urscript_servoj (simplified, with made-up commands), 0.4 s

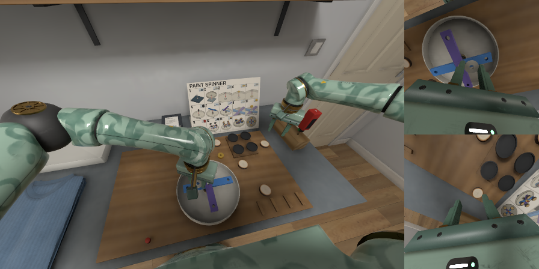R joints 100 64 -110 88 -113 90 -139, 477 -432 170, -1 0 -100, 70 71 -1, 48. L joints 93 4 -104 107 111 -91 101, 321 -42 151, -1 0 -100, 50 87 -1, 30. Torso joints 387. Base. Head -12 47. Camera 128 -16 604, 67 -14 -73, -20 -98 0
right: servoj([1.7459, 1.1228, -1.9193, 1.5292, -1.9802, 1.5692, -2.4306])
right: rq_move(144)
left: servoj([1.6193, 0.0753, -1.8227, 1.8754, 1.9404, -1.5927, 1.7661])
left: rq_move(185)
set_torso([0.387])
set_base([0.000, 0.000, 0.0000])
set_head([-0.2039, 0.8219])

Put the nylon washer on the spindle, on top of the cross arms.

left: servoj([1.5967, -0.0453, -1.8127, 1.7068, 1.9543, -1.5971, 1.7130])
left: rq_move(208)
